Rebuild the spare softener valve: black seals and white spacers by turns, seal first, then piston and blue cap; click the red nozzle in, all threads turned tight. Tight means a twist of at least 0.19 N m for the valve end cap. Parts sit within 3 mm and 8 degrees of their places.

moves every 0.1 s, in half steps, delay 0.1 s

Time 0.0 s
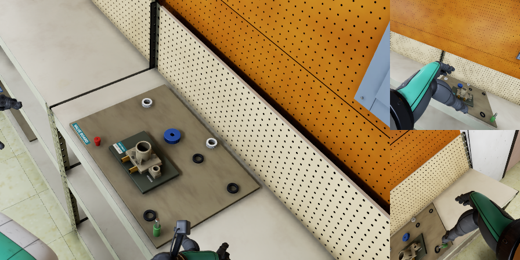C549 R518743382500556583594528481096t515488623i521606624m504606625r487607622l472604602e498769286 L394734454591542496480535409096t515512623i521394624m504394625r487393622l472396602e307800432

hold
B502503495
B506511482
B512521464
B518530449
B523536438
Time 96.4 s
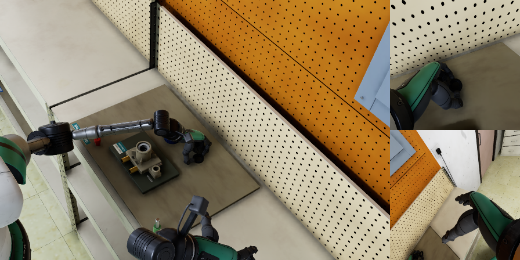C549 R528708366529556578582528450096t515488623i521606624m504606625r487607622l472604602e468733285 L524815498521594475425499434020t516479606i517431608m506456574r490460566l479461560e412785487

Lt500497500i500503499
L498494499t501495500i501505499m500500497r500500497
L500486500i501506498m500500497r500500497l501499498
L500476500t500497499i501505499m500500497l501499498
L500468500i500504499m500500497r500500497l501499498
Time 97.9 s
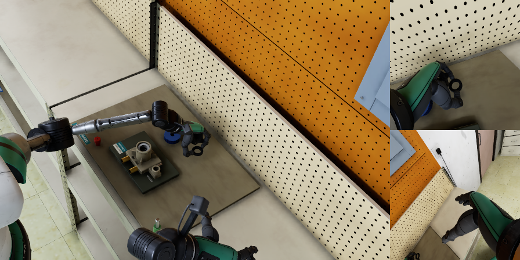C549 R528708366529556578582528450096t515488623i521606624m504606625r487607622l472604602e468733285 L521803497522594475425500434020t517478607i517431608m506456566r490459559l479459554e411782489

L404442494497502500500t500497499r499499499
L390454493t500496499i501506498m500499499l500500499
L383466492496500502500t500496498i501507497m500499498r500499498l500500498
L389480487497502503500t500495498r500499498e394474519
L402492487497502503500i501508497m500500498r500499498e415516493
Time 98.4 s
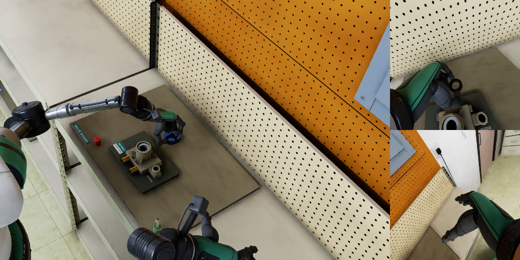C549 R528708366529556578582528450096t515488623i521606624m504606625r487607622l472604602e468733285 L497789495522594474425499434020t517478607i517431608m506455565r490458558l478459553e389775498

L418504493t499494498l500499499
L433512497
L456516497m500500499
L474514500
L489508501t500495498i501507498
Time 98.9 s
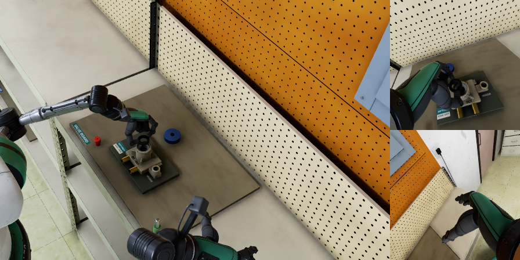C549 R528708366529556578582528450096t515488623i521606624m504606625r487607622l472604602e468733285 L478790493521594473424498435020t516478607i517431608m506455563r490457556l478458551e373783494

Lt500497498i501505498
Lt500498498i501504498m500500502r500500501l501501501
Lr500501502l501501502
Lm500500503
hold
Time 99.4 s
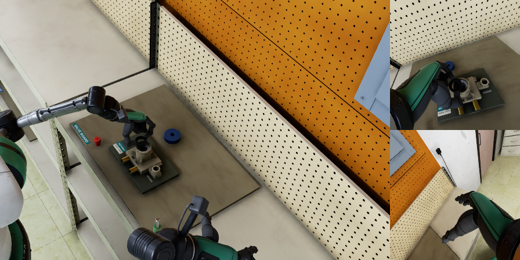C549 R528708366529556578582528450096t515488623i521606624m504606625r487607622l472604602e468733285 L477791493521594473424498435020t516478607i517430608m506455564r490458557l478459552e371784493

hold
L501500498
L504502495
L505504491
L506504489498500499500
L506502489
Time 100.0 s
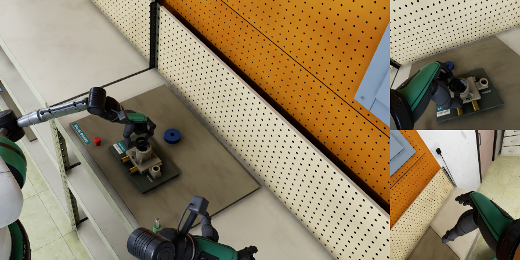C549 R528708366529556578582528450096t515488623i521606624m504606625r487607622l472604602e468733285 L478791492521594473424498435020t516478607i517430608m506455566r490458558l479459553e372783493

L505502491
L505502494
L505506497
L504508501
L503510503
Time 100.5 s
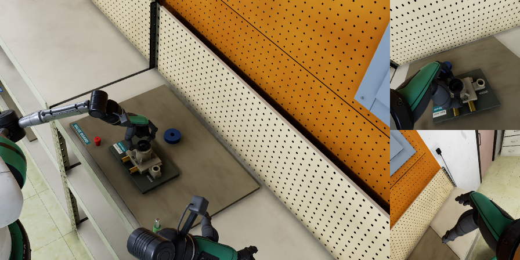C549 R528708366529556578582528450096t515488623i521606624m504606625r487607622l472604602e468733285 L479792490521594472424498435020t516478607i517430608m506455566r490458558l479459553e373783493

L502510501
L502510501
L500500500i500505499m500501501r500500501l500501501
L500498500t499497499m500501500
Lm500500499r500499500l500500499
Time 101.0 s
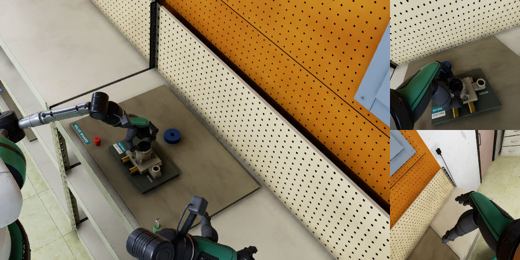C549 R528708366529556578582528450096t515488623i521606624m504606625r487607622l472604602e468733285 L479794490521594472424498435020t517478606i517430608m506456566r490458559l479459553e372784493

Lr500499499
hold
hold
Lt500498499
Ll501500501
Lm500500501r500501501
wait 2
L500500500500502500500t500499499i501502499
Lt500500499i500501500m500500499r500499499
L500496500506502505500t500501500i500499500
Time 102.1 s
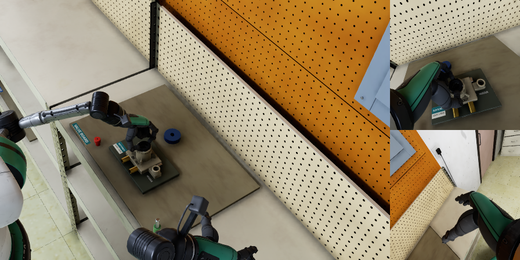C549 R528708366529556578582528450096t515488623i521606624m504606625r487607622l472604602e468733285 L479794490521594472424498435020t516478607i517430608m506456566r490458559l479459553e373784493

L501492498514500511500t499502500i499498500
L501490496525498517500t499503500i499497500
L502490494531498522500t500502500i500496500m500501504r500500502l500501502
L500490497529500521500m500500506r499500503
L497492500523500516500m500500506r500502506
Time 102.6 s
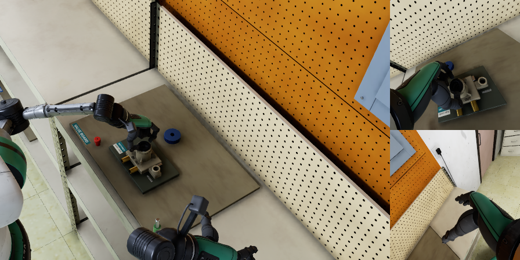C549 R528708366529556578582528450096t515488623i521606624m504606625r487607622l472604602e468733285 L479792490510599487424499435024t516481607i516427608m506456566r490458559l479459554e377773499

L497496500514500511500m500500505l500500502
L497496500508498506500l500500502
L499498502r500500502
L500500500502500501500m500500501l500500502
L500500500r500500501
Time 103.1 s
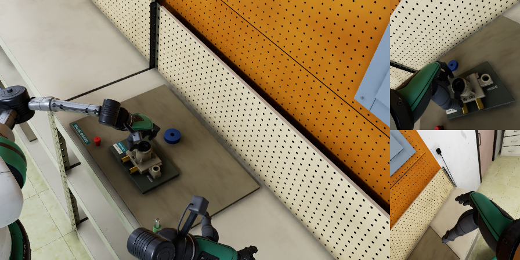C549 R528708366529556578582528450096t515488623i521606624m504606625r487607622l472604602e468733285 L478791491500600500425500434025t516481607i517426608m506456573r490460565l478460557e381766501

Ll500500502
hold
hold
Lt500495500i500506500l501501501
L498502499t501489500i501512500
hold
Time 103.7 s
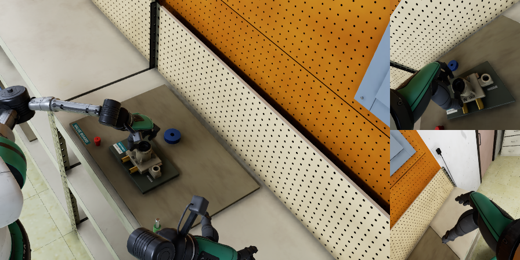C549 R528708366529556578582528450096t515488623i521606624m504606625r487607622l472604602e468733285 L478791491500600500425500434021t516479607i517429608m506456574r490460566l479461560e381766501

L500502500t501492499i501506499
L500502500t500504499
Lt500502499i501503498m500500498r500500498l500499498
L498502499t500502500i500501500m500500501r499500500l500499500
L500502500t500498500m500500501l500500501
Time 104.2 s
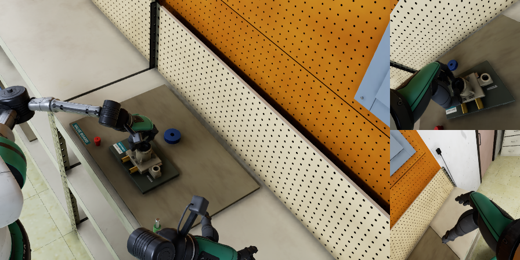C549 R528708366529556578582528450096t515488623i521606624m504606625r487607622l472604602e468733285 L478792491500600500425500434011t517473606i518438607m506456573r490460565l479461559e381766501

L500506500t500496501r500500501l500500501
L500510500t500499500i500501500
L500514500t500497499i500504499m500500499r500500499l500500498
L500518500t501495498i501506498m500500497r500500497l500500497
L499522502l501500497
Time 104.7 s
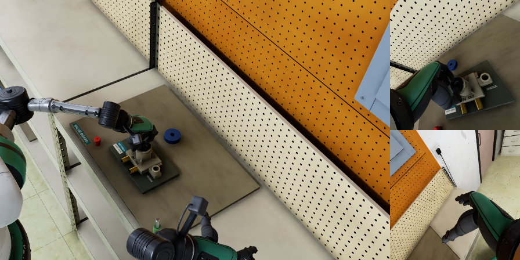C549 R528708366529556578582528450096t515488623i521606624m504606625r487607622l472604602e468733285 L478793491501600500425501434007t517470605i518439607m506457574r490460565l479461559e381766501

L500526500t501496499m500500497r500500497l501499497
L500526500t500498501i500500501m500500497r500500497e494498501
L498528499t500501502i499498502m500500497l500500498
L497528500m500500497r500500497l500500498
L498528499i499496503m500500497r500499498
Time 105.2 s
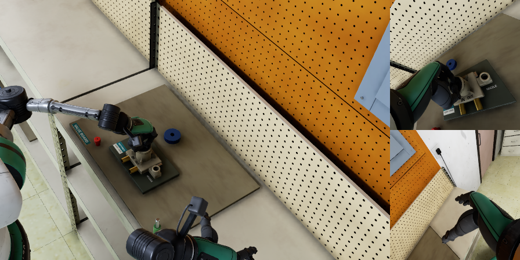C549 R528708366529556578582528450096t515488623i521606624m504606625r487607622l472604602e468733285 L478795491501600501425501434000t518464603i519444603m506457569r490460561l479460555e380766501

Lt500503503i499496504m500499499
L499528502m500500501r500499501l500500501
Lt500504503m500500503r500500502l500500502
Lm500500503r500500503
L499526502t500504504i499495505m500500502
L499512502t501510513i497489514m500500502r500500502l500500501
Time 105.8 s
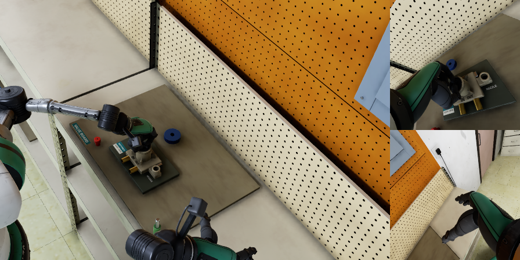C549 R528708366529556578582528450096t515488623i521606624m504606625r487607622l472604602e467733285 L478795491502600501425502434000t518465602i519443603m506457569r490459561l478460555e379766501

L498494499t499526522i495470523m500500502r500500502l500500502
L500484497499500502500t494540520i495457520m500500502r500501503
L500488497496502502500t498541512i497458512m500500502r500500502l500500502
L501502498496502502500t498534502i499457501m500500502r500500502
L506496499t501512498i501484496m500500502r500500501
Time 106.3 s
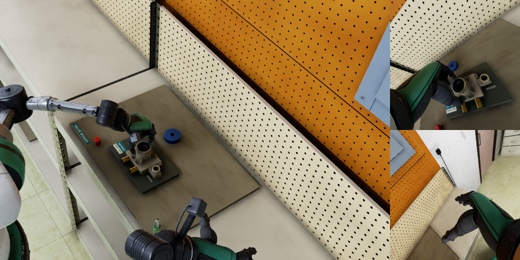C549 R528708365529556578582528450096t515488623i521606624m504606625r487607622l472604602e467733285 L478791490501600500424501435050t514498625i515410627m506457572r490460565l478460558e380765502

L501494496498500499500t500503499i501498499m500500502l501501501
Lt500499500l501501501
hold
Li500498499
hold
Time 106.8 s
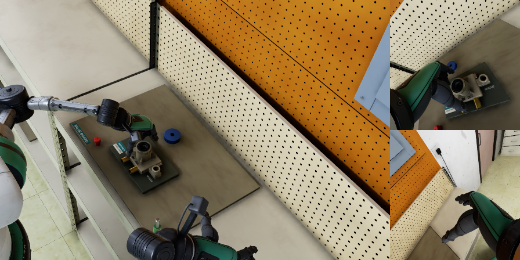C549 R528708366529556578582528450096t515488623i521606624m504606625r487607622l472604602e468733285 L478790489502600498424500435065t515509624i516401626m506457574r490460566l479461559e381765502

Li501496499m500500504
Lt500501500i503494499m499496522
Lt500503499i506493498m498475542
Li507495499m499451544
Lm500442528
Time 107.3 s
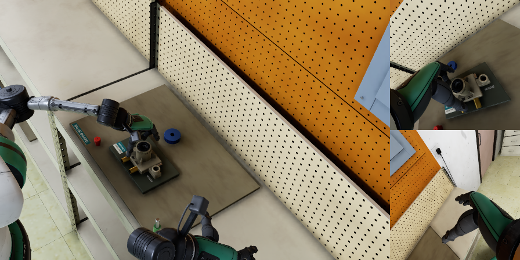C549 R528708366529556578582528450096t515488623i521606624m504606625r487607622l472604602e468733285 L478790489502600498424500435070t515510624i519397625m505453597r490460566l479461559e381765502

Lm502462509
Lt500501500m502480501
hold
hold
L501492493497502497500t500493502i500501501m500501500
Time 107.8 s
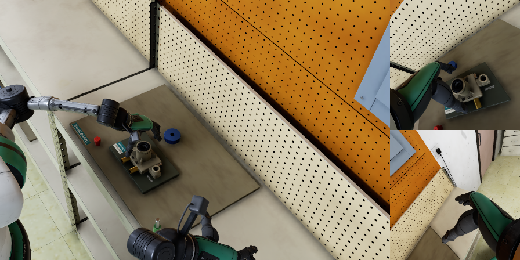C549 R528708366529556578582528450096t515488623i521606624m504606625r487607622l472604602e468733285 L478790489502600498424500435096t515513623i524394624m506395626r490460566l479461559e381765502

L502484481494504495500t500487501i500507501m500508499
L505480465489506491500t500484501i500512501m500511500
L508480452484510487500t500488500i500510500m500512500
L511482436475516483500t500489500i500506499m500512500
L511486426471522479500t500488500i500507499m500512500
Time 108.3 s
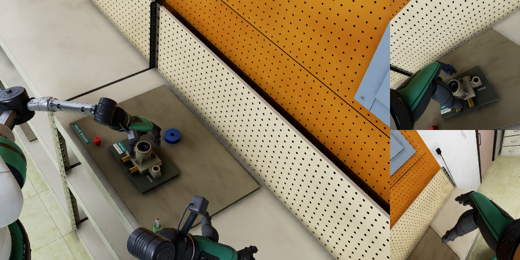C549 R528708366529556578582528450096t515488623i521606624m504606625r487607622l472604602e468733285 L480787483508599491421500438076t515497624i523407626m507405625r490460566l479461559e381767501

L512488419470526480500t500488500i500511500m500512500
L513490418471530484500t500489500i500511500m500512500
L517492416480532489500t500491500i500511500m500512500
L518496414489532494500t500493500i500512500m500507500
L518496411500532500500t500498500i500507500m500505500
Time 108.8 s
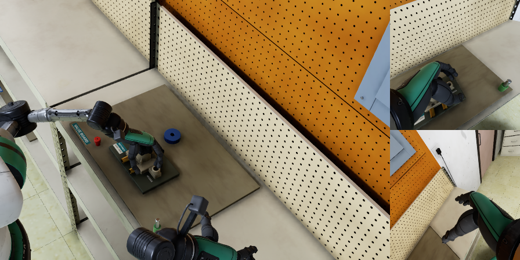C549 R528708366529556578582528450096t515488623i521606624m504606625r487607622l472604602e468733285 L484784461516592465409500459044t515481625i523420626m506423625r490460566l479461559e382777497

L519498410510530503500t500498500i500506500m500504500
L519500410520528504500t500498499i500501499
L518504409526526506500t500493499i500504499m500504499r500500498l500500498
L515506415527522504500t500499500i500501500m500501500r499500500l500500501
L514508423524516502500t500497499i500503500m500502499r500500499l500500499
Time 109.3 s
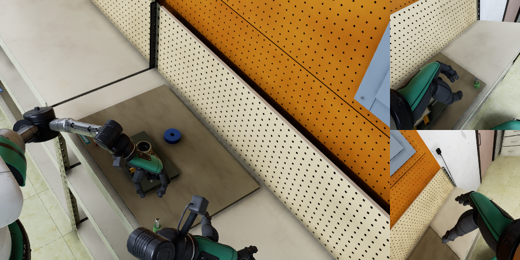C549 R528708366529556578582528449096t515488623i521606624m504606625r487607622l472604602e468733285 L488784438504596472401500484031t515476624i523429625m506430625r490460566l479461559e403779494

L511512439517510501500t500503500i500500501m500499500r500500501l500500501
L508514455510506500500
L504512473t500503501i500499500
L501508486
hold
